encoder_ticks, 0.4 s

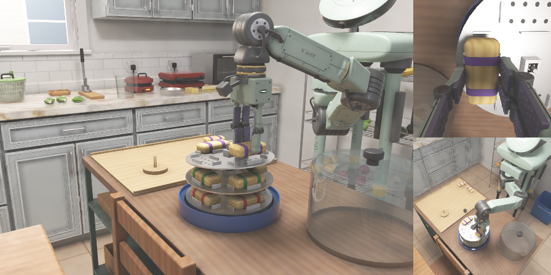R joints -56 113 76 64 74 111 -14, 767 203 193, 0 0 -100, -1 -100 0, 39. Torso joints 587. Base. Camera 1287 826 417, -53 -81 -26, -84 55 0
1411,3338,2915,2779,2885,3316,1892,39,587,0,0,2048

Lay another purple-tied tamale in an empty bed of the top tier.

1402,3328,2917,2798,2887,3307,1885,35,587,0,0,2048
